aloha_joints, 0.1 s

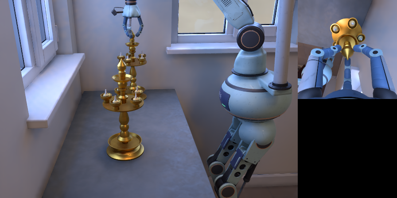R joints 22 29 72 1 74 82, 529 -214 353, 0 -1 -100, -25 -97 1, 36, tips 0 -26 147, 22 13 146, -22 14 147. Torso joints 308. Base. Camera 525 1345 648, -5 -92 -39, -100 5 -1
[0.387, 0.506, 1.263, 0.025, 1.285, 1.430, 0.25, 0.000, -0.026, 0.147, 0.022, 0.013, 0.146, -0.022, 0.014, 0.147, 0.308, 0.000, 0.000, 0.000]

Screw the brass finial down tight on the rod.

[0.386, 0.507, 1.260, 0.022, 1.289, 0.979, 0.26, 0.000, -0.026, 0.146, 0.022, 0.013, 0.146, -0.022, 0.014, 0.147, 0.308, 0.000, 0.000, 0.000]
